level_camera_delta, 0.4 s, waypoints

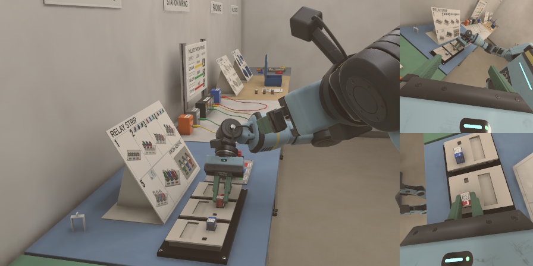R 46 485 1003, -16 73 -66, -97 -1 24, 20. L 137 117 507, -11 34 93, 93 -29 21, 110. Base. Camera 542, -1 28 96, 100 3 0

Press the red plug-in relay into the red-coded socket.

R504454518499500500480 L500499500500500500500 B500500500
